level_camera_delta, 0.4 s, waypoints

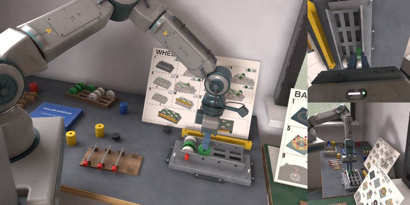R 206 558 732, 0 100 0, -24 0 -97, 13. Base. Camera 648, 3 50 87, 100 -7 0

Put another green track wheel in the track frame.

R500504500500500500493 B500500500
